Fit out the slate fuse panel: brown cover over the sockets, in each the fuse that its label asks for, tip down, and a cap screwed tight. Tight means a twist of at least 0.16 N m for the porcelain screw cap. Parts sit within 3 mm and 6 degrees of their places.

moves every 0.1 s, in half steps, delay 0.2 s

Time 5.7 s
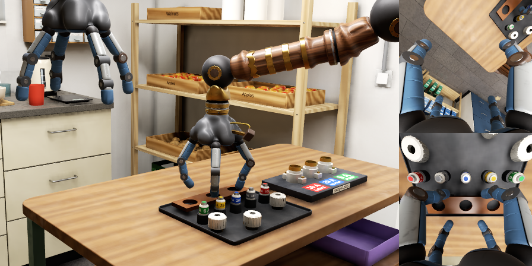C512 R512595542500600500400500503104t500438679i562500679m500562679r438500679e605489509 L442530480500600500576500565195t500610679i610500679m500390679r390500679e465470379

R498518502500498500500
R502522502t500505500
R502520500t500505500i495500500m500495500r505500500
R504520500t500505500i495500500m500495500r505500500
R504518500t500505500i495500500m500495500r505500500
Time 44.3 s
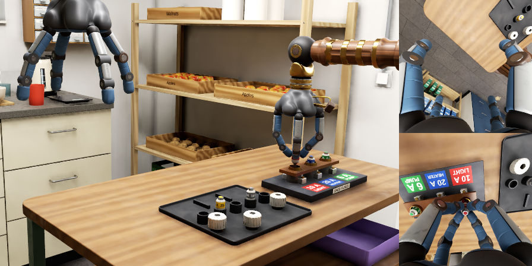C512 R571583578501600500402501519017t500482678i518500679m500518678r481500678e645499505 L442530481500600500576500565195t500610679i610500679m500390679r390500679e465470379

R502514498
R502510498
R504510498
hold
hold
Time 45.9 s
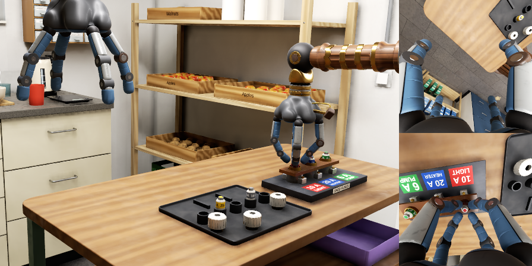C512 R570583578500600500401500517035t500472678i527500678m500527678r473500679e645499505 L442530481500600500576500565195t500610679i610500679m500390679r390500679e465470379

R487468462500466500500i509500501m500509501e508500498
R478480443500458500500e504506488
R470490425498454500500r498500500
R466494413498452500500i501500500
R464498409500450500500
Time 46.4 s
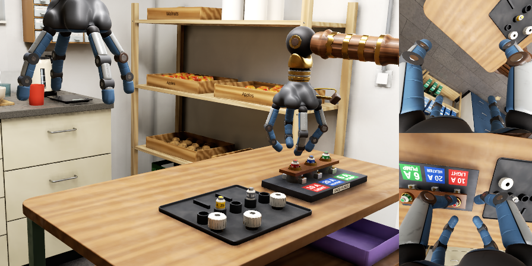C512 R565575566500600500401500484063t500459678i541500679m500541679r459500679e647501500 L442530481500600500576500565195t500610679i610500679m500390679r390500679e465470379

R464504411500450500500
R468510421498452500500
R474516433498454500500e500500498
R479524445500456500500e502498504
R485532456500458500500
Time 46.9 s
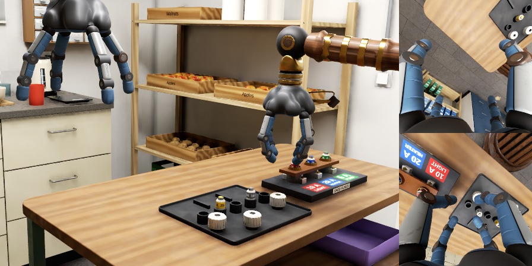C512 R555577543500600500420500440063t500459678i542500679m500541679r458500679e647504491 L442530480500600500576500565195t500610679i610500679m500390679r390500679e465470379

R491540468498460500500
R497544478498462500500
R500536490500468502500
R502528496500474502500
R502522498500480502500
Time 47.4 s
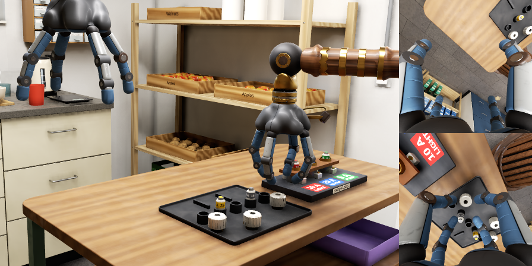C512 R552587535500600500447501415063t500459678i542500679m500541679r458500679e647504493 L442530481500600500576500565195t500610679i610500679m500390679r390500679e465470379

R504516500500484500500
R504508500500490500500
hold
hold
hold
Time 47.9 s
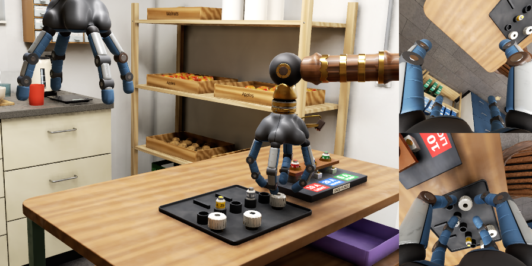C512 R552591536500600500459500409063t500459678i542500679m500541679r458500679e648503496 L442530481500600500576500565195t500610679i610500679m500390679r390500679e465470379

R502514498t500504501i495500500m500495500r505500500
R502530498
R502530498t500504500i495500500m500494500
R502524498t500506500i495500500m500494500r505500500
R502518498t500506500i495500500m500494500r505500500
R504514500i495500500m500494500r505500500
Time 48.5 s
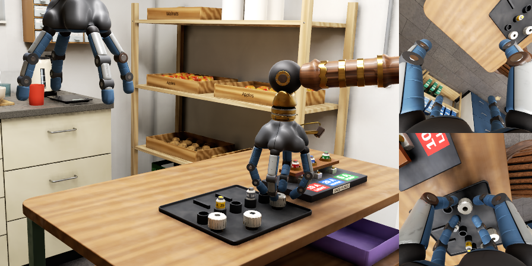C512 R552596535500600500459500409055t500463679i537500679m500537679r462500679e646503496 L442530481500600500576500565195t500610679i610500679m500390679r390500679e465470379

Rt500505500i495500500m500494500r505500500
Rt500506500i495500500m500494500r505500500
R502498498i495500500m500494500r505500500
Rt500506500i495500500m500494500r505500500
Rt500500499i494500500m500499499r505500500
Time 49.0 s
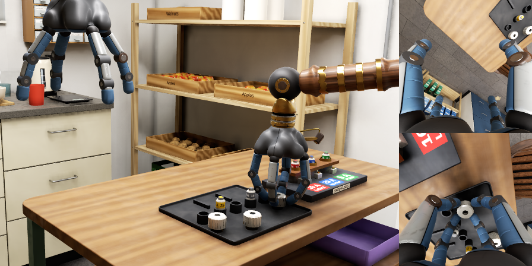C512 R552600535500600500459500409037t500472679i530500679m500528680r470500679e645503496 L442530481500600500576500565195t500610679i610500679m500390679r390500679e465470379

Rt500503499i498500500m500496499r501500500
Rt500507496i492500496m500490495r507500496
Rt500512495i487500493m501483492r513500493
R504496500t500515493i482500490m501479489r518500490
R504472500r517500491
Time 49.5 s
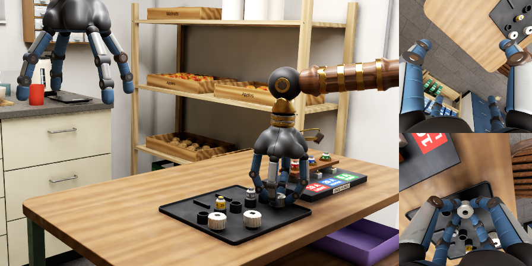C512 R552600535500600500459500409034t500473679i527500679m499527680r473500679e645503496 L442530481500600500576500565195t500610679i610500679m500390679r390500679e465470379

R502444500
R504422500500494500500
R508412504500486500500
R519420521498482500500
R531436541498480500500
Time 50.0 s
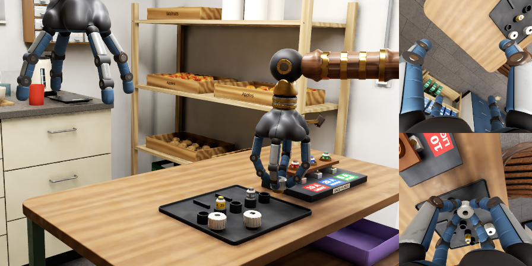C512 R552584536500600501463501407033t500474679i526500679m499526679r473500678e650502496 L442530480500600500576500565195t500610679i610500679m500390679r390500679e465470379

R542452561500480500500
R552462573500482498500
R558472582498482500500
R560480584498480500500
R562488586500482500500
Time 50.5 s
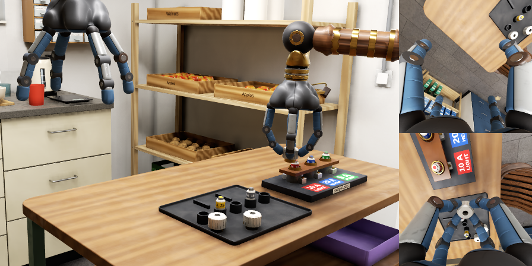C512 R564571553500600500481500402033t500474679i526500679m499526679r473500678e659496508 L442530481500600500576500565195t500610679i610500679m500390679r390500679e465470379

R562492586500482500500
R562496584500482500500
R560498584500482500500
R560500584500482500500
R560500586502482500500
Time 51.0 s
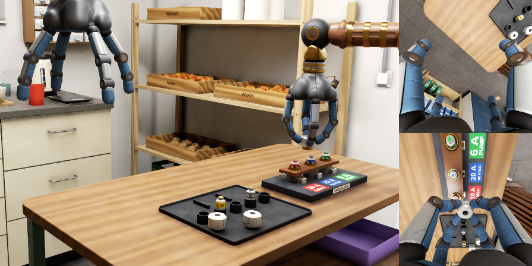C512 R580570577500600499499499400033t500474679i526500679m499526679r473500678e667487519 L442530481500600500576500565195t500610679i610500679m500390679r390500679e465470379

R558502580502482500500
R552504571502482500500
R544506561502482502500
R537506549500484502500
R529508537500486500500
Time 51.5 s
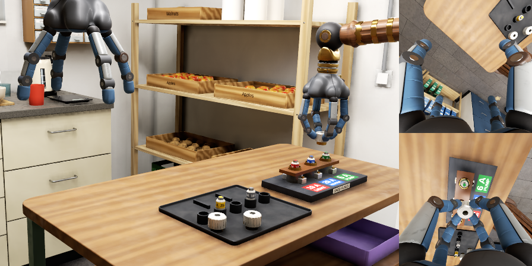C512 R595572599500600500517500401033t500474679i526500679m499526679r473500678e670479528 L442529481500600500576500565195t500610679i610500679m500390679r390500679e465470379

R519510527502488500500
R512514514502492500500
R506514504502492500500t500513494i483499491r516501492
R502514498502492500500
R500512496502492500500
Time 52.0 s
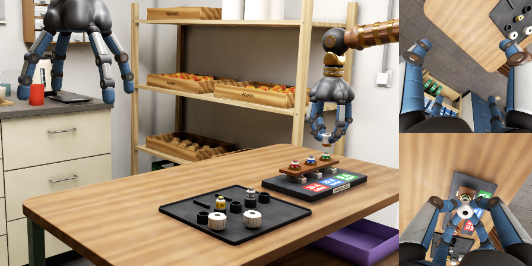C512 R600576606500600499528499404033t500474679i526500679m499526679r473500678e668476531 L442530481500600500576500565195t500610679i610500679m500390679r390500679e465470379

R500508496
hold
R502498498
R502496498
hold
hold
